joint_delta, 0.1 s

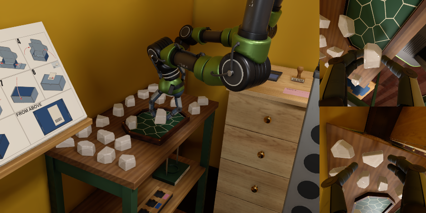R joints 16 11 71 31 -54 127, 569 -312 67, 0 0 -100, -91 -41 0, 68, tips 0 -44 145, 12 42 147, -12 42 147. L joints -22 -3 94 19 -107 50, 407 77 95, 24 10 -97, -88 -41 -26, 34, tips 0 26 145, 12 -25 146, -12 -25 146. Torso joints 797. Base. Camera -119 1072 641, 43 -80 -42, -87 -49 4

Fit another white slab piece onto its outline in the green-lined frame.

R500499501499500500501t500500500i500501500m500500500 L466541448607633829486t500492497i500506498m500507498 B500500500
